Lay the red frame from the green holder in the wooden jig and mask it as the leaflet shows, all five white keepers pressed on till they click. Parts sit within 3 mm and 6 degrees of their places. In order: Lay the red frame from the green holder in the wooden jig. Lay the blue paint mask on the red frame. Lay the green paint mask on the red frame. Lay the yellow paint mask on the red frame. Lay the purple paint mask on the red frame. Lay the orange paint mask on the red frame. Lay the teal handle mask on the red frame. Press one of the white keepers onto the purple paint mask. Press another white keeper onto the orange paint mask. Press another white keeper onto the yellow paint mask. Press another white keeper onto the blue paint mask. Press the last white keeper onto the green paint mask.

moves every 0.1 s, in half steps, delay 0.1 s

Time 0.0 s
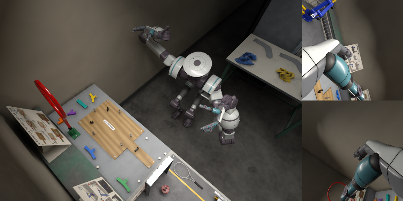C556 R495751573444483419421482559119t521486652i530630654m506630655e502836678 L599767398402485490495469595119t521513652i530370654m506370654e682876413

hold
R500498500 L500498500
R501492502e500492500 L501492502e494494502
R501484504e501484502 L502482501e488488503
R501478504e501478504 L503474503e489482505
R502472501e503470503 L501470504e491476505
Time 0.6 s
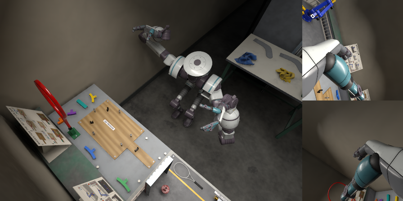C556 R495750573444483419421482559119t521486652i530630654m506630655e502834678 L599766398402485490495469595119t521513652i530370654m506370654e680874413

R502464501e504462505 L501464502e492468507
R501458502e507456508 L500458500500500500500e492462509
R501452502e509450510 L501452502e490458509
R501448502498500501500e512444511 L501448502e488454508
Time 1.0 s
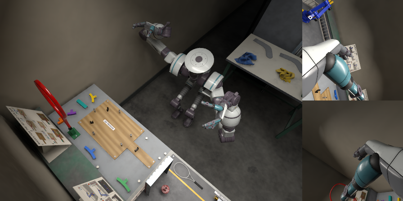C556 R496742574444483419421482559119t521486652i530630654m506630655e503826680 L600757398402485490495469595119t521513652i530370654m506370654e678867414

R500448500e511444509 L500448500e490452507
R502452499e509450508 L499452498e494456508
R502458499e506454507 L499458498e496462507
R500458500e507454508 L500458500e494460508
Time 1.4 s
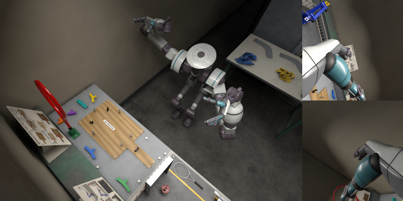C556 R496730574444483419421483559119t521486652i530630654m506630655e506814682 L600746399402485490495469595119t521513652i530370654m506370654e676856416

R500456500e506454507 L500456500e494460508
R500456500e506454507 L500456500e493460506
R500460500e506458507 L500460500e495462506
R500462500e506460505 L500462500e497466505
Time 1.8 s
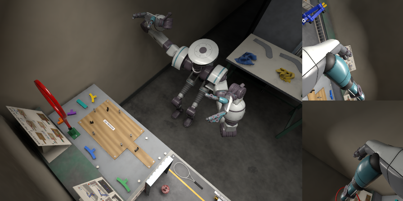C556 R496721574444483419421483559119t521486652i530630654m506630655e507803683 L600736399402485490495469595119t521513652i530370654m506370654e675847418

R500462500e506460505 L500462500e495466506
R500462500e506460505 L500462500e495466506
R500462500e506460505 L500462500e495464506
R500462500e506458507 L500460500e495464506
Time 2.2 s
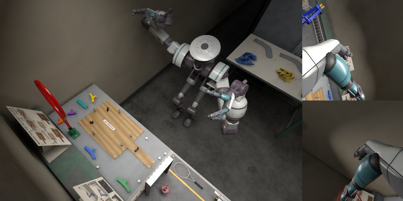C556 R496712574444483419421483559119t521486652i530630654m506630655e508794685 L600728399402485490495469595119t521513652i530370654m506370654e674840419

R500456500e508454506 L500456500e495460506
R500456500e506456507 L500456500e495460506
R500460500e506458505 L500460500e495462506
R500462500e506460505 L500460500e495464506
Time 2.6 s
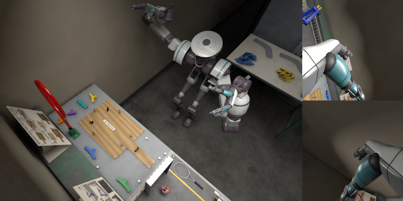C556 R496703574444483419421483559119t521486652i530630654m506630655e510785686 L600718399402485490495469595119t521513652i530370654m506370654e673831420

R500462500e506460505 L500460500498500501500e495464506
R501460502e506460507 L502460501e495464506
R501460502e506458507 L502460501e495462506
R502458501e506456507 L501456502e493458506
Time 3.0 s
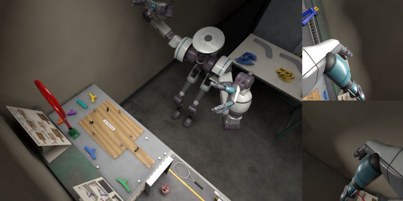C556 R496695574444483419421483559119t521486652i530630654m506630655e511775687 L600710399402485490495470595119t521513652i530370654m506370654e672823421

R502458501e506456507 L501456502e495458506
R501462502e506458507 L501462502e496462507
R500460500e507456508 L500460500e496462509
R502458501e507452508 L500456500e498458509
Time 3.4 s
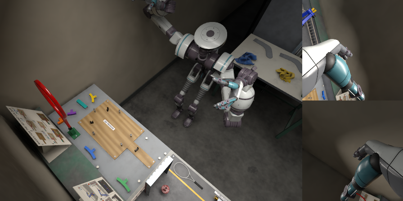C556 R496686575444483419421483559119t521486652i530630654m506630655e513766688 L600701399402484490495470595119t521513652i530370654m506370654e671814422

R503454503e509450510 L501454502e496456509
R502456501499500502500e509452510 L503456503e497458511
R501458502e510450512 L501458502e498460513
R501458502500500500500e510446512 L500456500e498460515
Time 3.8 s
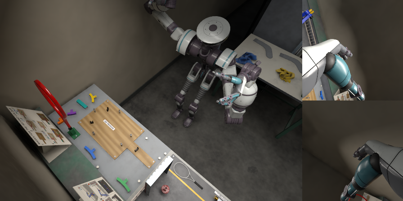C556 R497676575444482419421482559119t521486652i530630654m506630655e515755690 L600691399402484490495470595119t521513652i530370654m506370654e670805424

R501454502e512442513 L500454500e497456518
R500454500e515440514 L501454502e497456520
R500458500e517440516 L500458500e498460521
R499466498e515444516 L499466496e499468523
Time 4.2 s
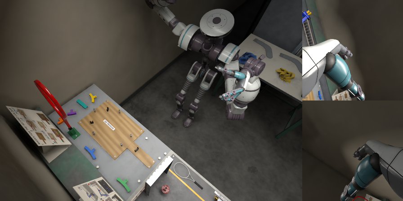C556 R497667575444481419421482559119t521486652i530630654m506630655e517743693 L600681400402484490496470595119t521513652i530370654m506370654e669795428

R497474497e515448516 L497476497e502476527
R494482493502500499500e512458513 L496486495e499482523
R496488493e508470506 L496492493502498499500e492490517
R494498493501500498500e502486499 L493504492e488498508
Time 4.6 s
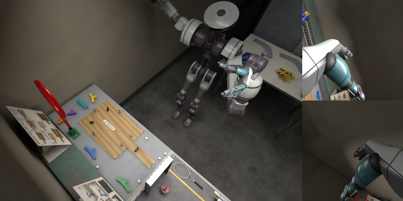C556 R496660574444482419421482559119t521486652i530630654m506630655e521732697 L600675399402484490495470595119t521514652i530370654m506370654e669789433

R496498495502500499500e499496498 L494502495e490500503
L498500499500500500500
R501496504
R504496505
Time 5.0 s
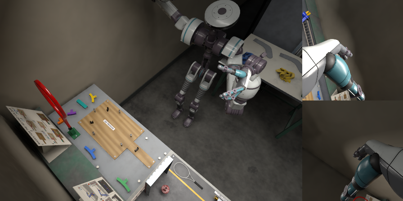C556 R495661572444484419421482558119t521486652i530630654m506630655e521730696 L598677397402485490495469595119t521514652i530370654m506370654e668790435

hold
B501501500
B507503499
B515505499
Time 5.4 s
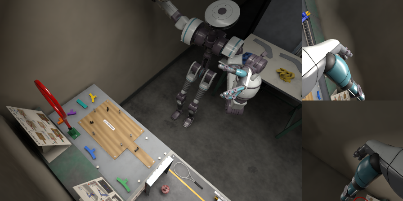C556 R495661573444483419421482558119t521486652i530630654m506630655e521730696 L599676398402485490495469595119t521514652i530370654m506370654e668790434

B524508498
B532512497
B540515496
B547517496
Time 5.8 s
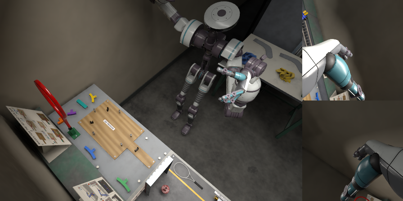C556 R492661566443483419421482559119t521486652i530630654m506630655e518730687 L595676390402485490495469595119t521514652i530370654m506370654e664790425

B552519496
B556521495
B560522495
B563523495
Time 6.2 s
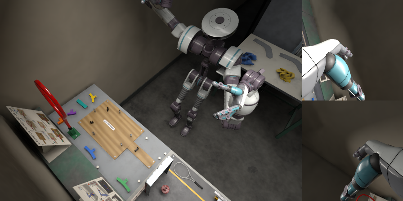C556 R484660544442483420422482560119t521486652i530630654m506630655e512730667 L585676367402485492497469595119t521514652i530370654m506370654e654790402

B565524494
B566524494
B565524494
B563523495
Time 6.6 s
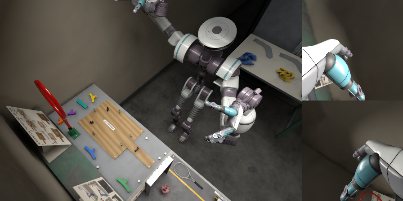C556 R474661518441483421423482561119t521486652i530630654m506630655e504730641 L571676339401485493498469595119t521514652i530370654m506370654e641790374

B560522495
B556520495
B551519495
B545517496
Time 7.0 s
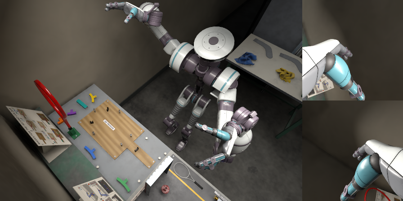C556 R465660496440483422424482562119t521486652i530630654m506630655e496730616 L560676316401485495500469595119t521514652i530370654m506370654e629790347

B538514497
B531511498
B523508498
B514505499
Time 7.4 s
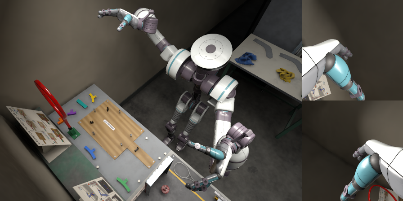C556 R457661478439484423425482563119t521486652i530630654m506630655e490730600 L550677296401485496501469595119t521514652i530370654m506370654e621790330

B506502499
hold
hold
hold
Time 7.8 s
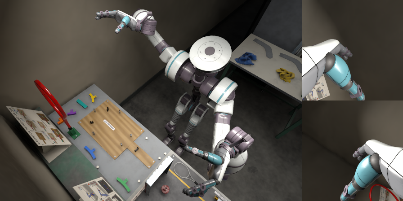C556 R455660475439483423425482564119t521486652i530630654m506630655e489730597 L548676293401485496501469595119t521514652i530370654m506370654e619790326

hold
hold
hold
hold
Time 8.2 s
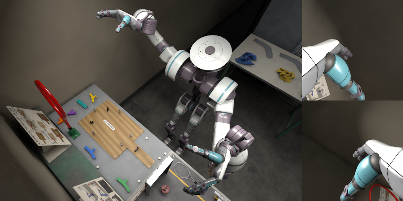C556 R456661476439483423425482563119t521486652i530630654m506630655e489730597 L548676294401485496501469595119t521514652i530370654m506370654e619790326

hold
hold
R479514498511500495500t500501500i500499500m500499500
R456530492521498487500t500504501i500496501m500495500
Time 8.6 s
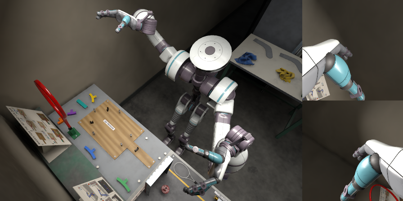C556 R456660476439483423425482564119t521486652i530630654m506630655e489730597 L548676294401485496501469595119t521514652i530370654m506370654e619790326

R443542490527496484500t500508501i500493501m500492500
R441548490531494485500t500510501i500491501m500490500
R439552491535492484500t500511500i500490500m500489500
R441556492537488483500t500510500i500490500m500489500
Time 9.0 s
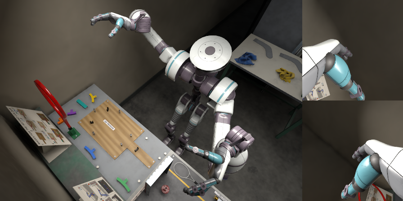C556 R445670474440505420421479558107t522495653i530621655m506622654e486736597 L548676294401485496501469595119t521514652i530370654m506370654e619790326

R443564490537484483500t500510500i500490500m500489500
R442570486537480485500t500510500i500490500m500489500
R442576486539476484500t500511500i500489500m500489500
R444580485540472486500t500511500i500490500m500489500
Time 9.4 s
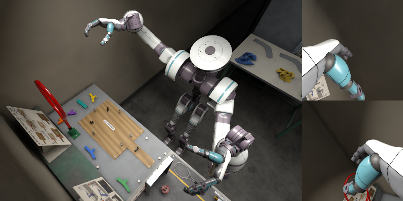C556 R433684472452534419412475541080t522507653i530608655m506608654e481745595 L548676294401485496501469595119t521514652i530370654m506370654e619790326

R450582486536466489500t500510500i500490500m500490500
R454584486533460492500t500510500i500490500m500489500
R459584487530456495500t500509500i500489500m500489500
R461584487526454497500t500509500i500494500m500495500
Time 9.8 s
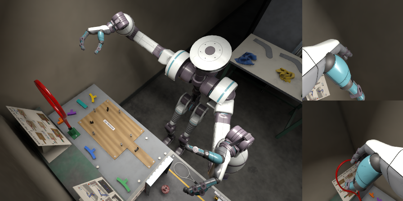C556 R424701469473557422404476516057t522519653i530597655m506596655e473760589 L548676294401485496501469595119t521514652i530370654m506370654e619790326

R463584486523450501500t500502500i500495500m500496500
R467582487518448505500t500503500
R469582488509446510500t500501500i500497500m500499500
R469580488503446512500t500507499i500494499m500497499
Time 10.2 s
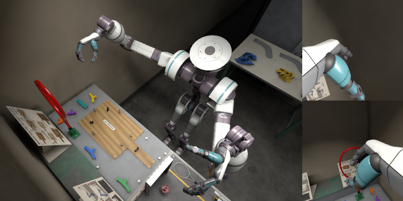C556 R417720467501571430406477476041t522527653i530588655m506588655e466780579 L548676294401485496501469595119t521514652i530370654m506370654e619790326

R468580489498448515500t500502500i500500499m500499500
R466576491491450519500i500501500
R466578491483454522500
R466576491480458523500
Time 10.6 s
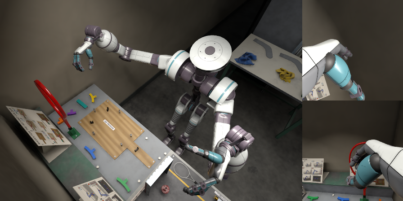C556 R411736465520573435425468442034t522531653i530584654m506586654e463801566 L548676294401485496501469595119t521514652i530370654m506370654e619790326

R464576490476464524500
R460576491471470527500
R457580490467476529500
R457578490464482527500
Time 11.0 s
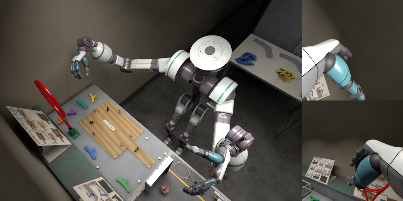C556 R403752463527566430453446431036t521530653i530586655m506586655e464821551 L548676294401485496501469595119t521514652i530370654m506370654e619790326

R455578490464488527500
R455580490464496527500
R455580490466502525500
R455582490465508523500
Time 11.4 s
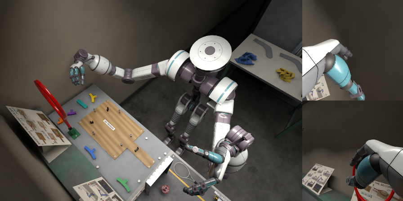C556 R392770461522548415477418448036t521530653i530586655m506586655e469837534 L548676294401485496501469595119t521514652i530370654m506370654e619790326

R454582491467512522500
R456584492470516519500
R457582494472520519500
R459584495475524516500
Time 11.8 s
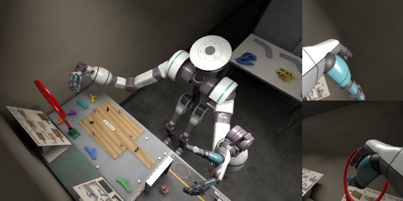C556 R381787459508527404489405473036t521530653i530586655m506586655e476848519 L548676294401485496501469595119t521514652i530370654m506370654e619790326

R462580497479526513500
R466578497482526511500
R470576496486526508500
R472572498488526508500
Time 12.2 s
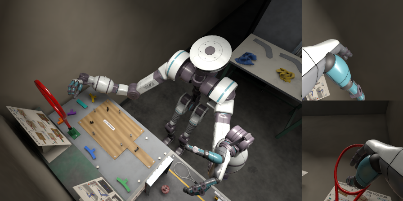C556 R372804459488509401496400491036t521530653i530586655m506586655e482854507 L548676294401485496501469595119t521514652i530370654m506370654e619790326

R475566499491524505500
R481558499493520504500
R490536501497512503500
hold
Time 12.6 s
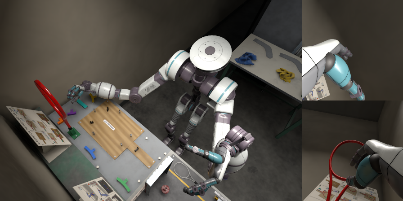C556 R366818459471500404500400500036t521530653i530586655m506586655e487858501 L548676294401485496501469595119t521514652i530370654m506370654e619790326

R498498501
hold
R499500496
R495494476
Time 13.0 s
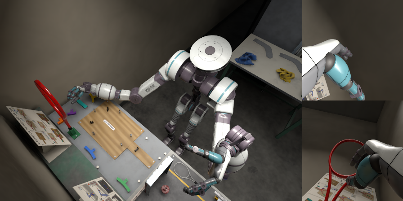C556 R365820459469500405500400500036t521530653i530586655m506586655e487858500 L548676294401485496501469595119t521514652i530370654m506370654e619790326

R488490453
R484486430502498499500
R482484416
R482484416502498499500
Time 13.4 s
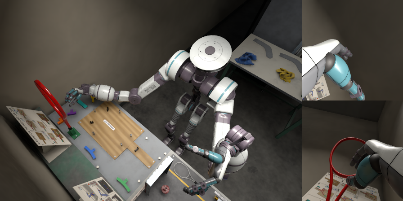C556 R363818450470500405500400500036t521530653i530586655m506586655e485855496 L548676294401485496501469595119t521514652i530370654m506370654e619790326

R481486422
R482490432
R486496444500500500500
R490500459
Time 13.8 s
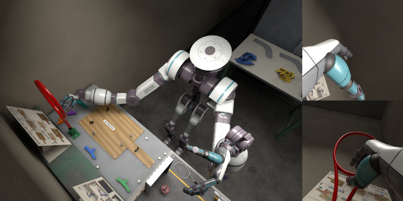C556 R358815433471501404500400499036t521530653i530586655m506586655e480849487 L548676294401485496501469595119t521514652i530370654m506370654e619790326

R494500473
R496500487
hold
hold
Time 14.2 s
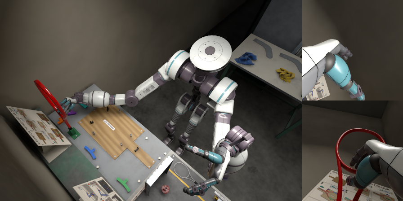C556 R356815426471500404500400500036t521530653i530586655m506586655e478846484 L548676294401485496501469595119t521514652i530370654m506370654e619790326

hold
Rt500502500i500498500m500498500
Rt500505500i500494500m500495500
Rm500495500
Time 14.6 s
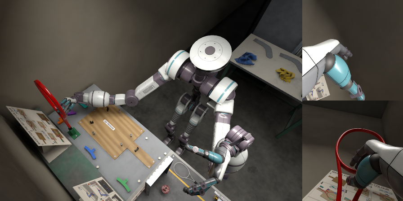C556 R356815426471501404500400499034t522531653i530585655m506585655e478846484 L548676294401485496501469595119t521514652i530370654m506370654e619790326

Rt500505500i500494500m500495500
Rt500504500i500494500m500495500
Rt500504500i500494500m500495500
Rt500504500i500499500m500495500
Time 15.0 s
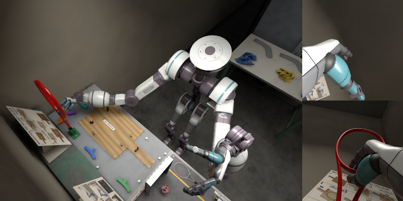C556 R356815426471501404500400499021t522537653i530578655m506578655e478846484 L548676294401485496501469595119t521514652i530370654m506370654e619790326

Rt500504500m500495500
Rt500504500m500500499
Rt499505500m500500499
Rt499505500
